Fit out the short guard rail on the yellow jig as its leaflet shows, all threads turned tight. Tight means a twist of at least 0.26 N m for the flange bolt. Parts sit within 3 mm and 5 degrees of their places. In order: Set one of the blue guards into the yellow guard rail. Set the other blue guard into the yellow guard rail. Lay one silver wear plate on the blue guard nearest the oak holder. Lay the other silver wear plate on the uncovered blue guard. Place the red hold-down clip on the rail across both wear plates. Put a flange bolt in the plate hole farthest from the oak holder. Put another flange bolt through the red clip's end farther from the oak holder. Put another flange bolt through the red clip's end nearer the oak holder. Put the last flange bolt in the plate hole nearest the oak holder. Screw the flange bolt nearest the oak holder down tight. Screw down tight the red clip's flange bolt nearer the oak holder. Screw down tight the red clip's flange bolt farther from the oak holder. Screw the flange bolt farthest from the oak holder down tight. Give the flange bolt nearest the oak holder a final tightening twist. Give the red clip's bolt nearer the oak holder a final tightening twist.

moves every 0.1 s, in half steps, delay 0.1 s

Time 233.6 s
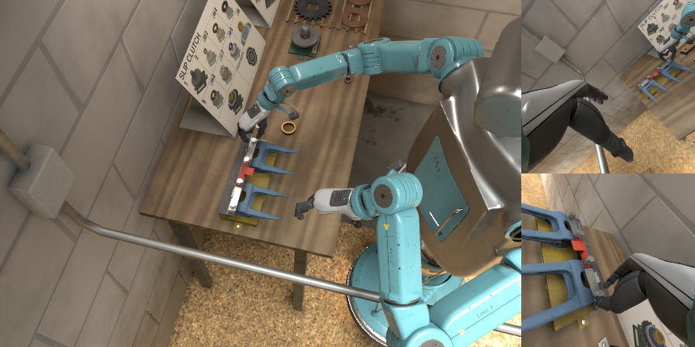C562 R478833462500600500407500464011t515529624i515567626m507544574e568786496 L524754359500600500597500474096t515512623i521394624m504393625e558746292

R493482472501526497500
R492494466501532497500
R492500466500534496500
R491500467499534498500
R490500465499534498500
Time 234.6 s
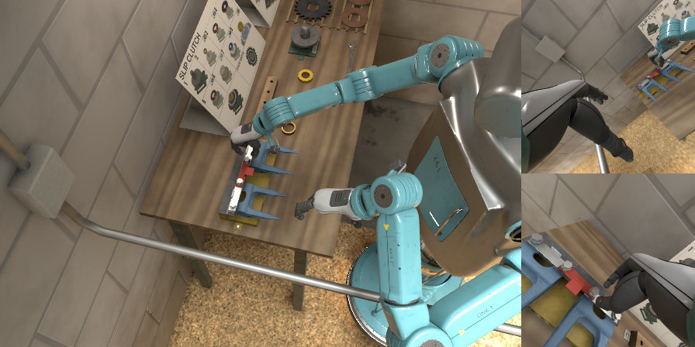C562 R473830446505600499402505521011t515529624i515567626m507544574e559794477 L523754359500600500597500474096t515512623i521394624m504393625e558746292

R498520492500508500500
R502518495
R511512481e504504498
R520506473
R522500505
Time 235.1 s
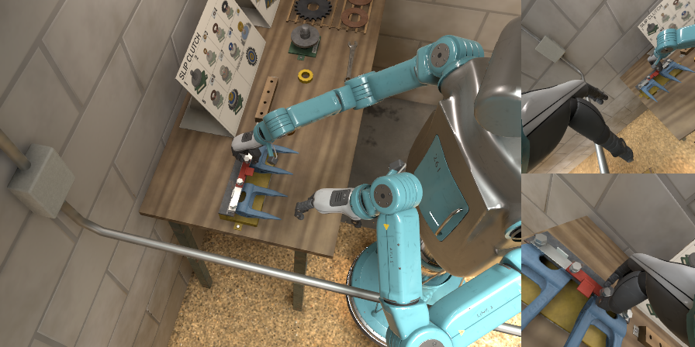C562 R474835441505600499404505526012t515529624i515568626m507544574e558795473 L523754359500600500597500474096t515512623i521394624m504393625e558746292

R516502541i500497499
R489504552i500495498
R464504531i500491498
R459498484i500498500
R477500449i500501501
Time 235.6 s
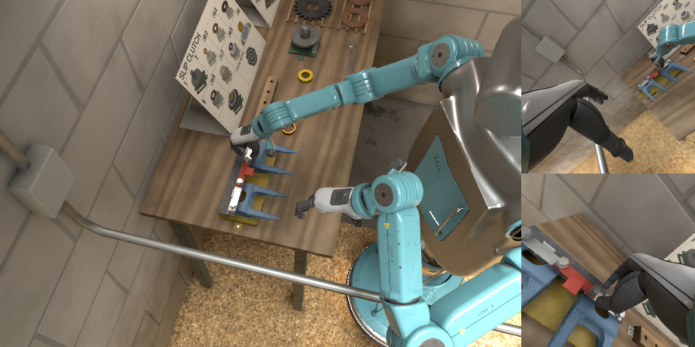C562 R472835448505600498404505526010t515529624i515565625m507544574e559794476 L524754359500600500597500474096t515512623i521394624m504393625e558746292

R512500452
R539498475t506506499i500501500
R542502518t502503500
R522500550t501501500
R488504553
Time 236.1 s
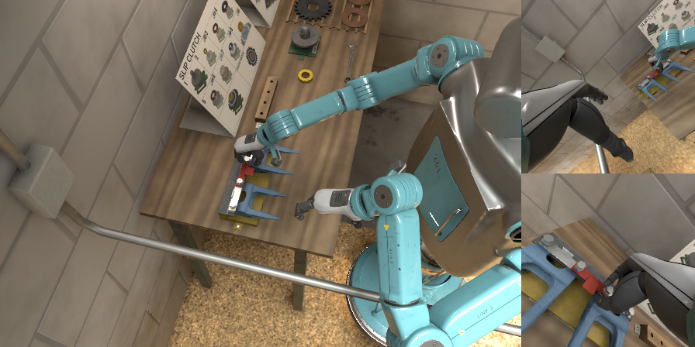C562 R476834441504600498403504525012t515530624i516570627m507544574e560796473 L523754358500600500597500474096t515512623i521394624m504393625e558746292

R463506533t500499500i499492499
R459498484
R477498449i500499500
R514498451
R541498474t507506500
